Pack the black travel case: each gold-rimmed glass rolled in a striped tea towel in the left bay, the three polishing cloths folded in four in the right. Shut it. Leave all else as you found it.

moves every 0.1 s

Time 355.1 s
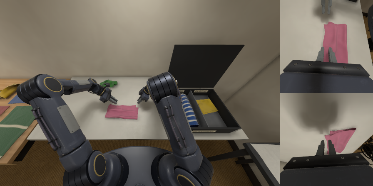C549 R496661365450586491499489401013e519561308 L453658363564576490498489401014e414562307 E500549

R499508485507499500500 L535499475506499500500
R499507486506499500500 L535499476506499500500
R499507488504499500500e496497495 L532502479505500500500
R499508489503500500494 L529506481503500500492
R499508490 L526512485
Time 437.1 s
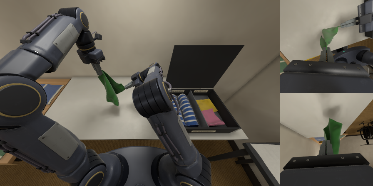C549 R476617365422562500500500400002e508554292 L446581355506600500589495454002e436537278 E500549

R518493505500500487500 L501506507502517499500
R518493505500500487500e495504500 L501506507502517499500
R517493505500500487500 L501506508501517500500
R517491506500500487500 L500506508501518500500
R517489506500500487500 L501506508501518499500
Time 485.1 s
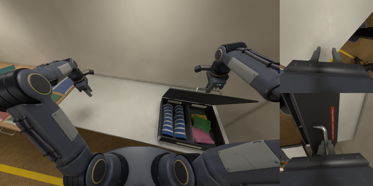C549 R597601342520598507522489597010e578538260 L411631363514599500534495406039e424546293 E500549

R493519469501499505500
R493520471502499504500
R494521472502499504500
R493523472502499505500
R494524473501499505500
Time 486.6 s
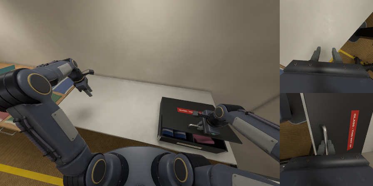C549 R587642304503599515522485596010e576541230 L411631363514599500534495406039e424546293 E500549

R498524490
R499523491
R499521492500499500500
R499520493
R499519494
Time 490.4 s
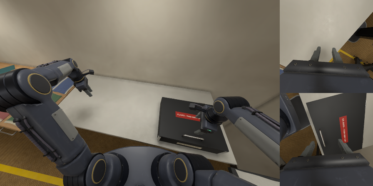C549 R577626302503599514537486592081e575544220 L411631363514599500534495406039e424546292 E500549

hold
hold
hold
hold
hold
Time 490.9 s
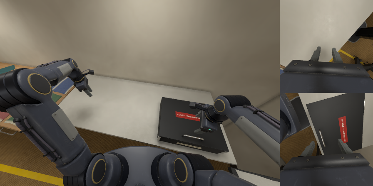C549 R577625303503599514538486592081e575544220 L411631363514599500534495406039e424546292 E500549

hold
hold
hold
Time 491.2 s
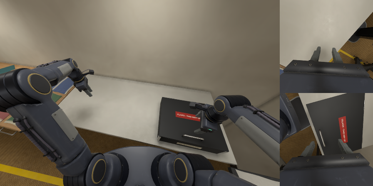C549 R577625303503599514538486592081e575544220 L411631363514599500534495406039e424546292 E500549

hold
hold
R500499499
done
